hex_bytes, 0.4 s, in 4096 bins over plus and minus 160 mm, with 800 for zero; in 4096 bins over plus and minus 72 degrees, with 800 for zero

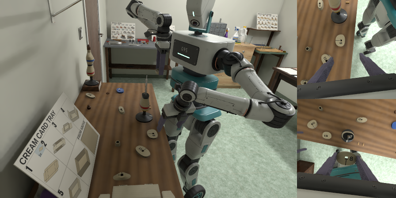R 85 349 971, 1 100 0, -16 0 99, 67. L 133 527 693, -14 92 36, 94 0 34, 93. Base. Camera 667, 3 48 88, 100 -7 0

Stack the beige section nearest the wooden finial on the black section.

9367FB8028008008008D9800800800800800800452800800800
